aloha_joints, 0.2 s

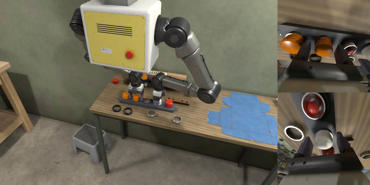R joints 8 36 -69 115 20 -84 -20, 217 -132 53, 0 0 -100, 100 0 0, 71. L joints 36 21 -104 108 31 -80 99, 212 23 53, 0 0 -100, 0 -100 0, 71. Torso joints 595. Base. Camera -797 -351 914, 75 26 -61, 32 -95 -1
[0.629, 0.361, -1.810, 1.882, 0.535, -1.405, 1.730, 0.75, 0.144, 0.625, -1.203, 2.014, 0.352, -1.475, -0.349, 0.76, 0.595, 0.000, 0.000, 0.000]

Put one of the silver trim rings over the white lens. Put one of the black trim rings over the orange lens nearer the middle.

[0.653, 0.363, -1.817, 1.921, 0.553, -1.429, 1.751, 0.75, 0.146, 0.639, -1.197, 2.062, 0.360, -1.509, -0.339, 0.76, 0.596, 0.000, 0.000, 0.000]
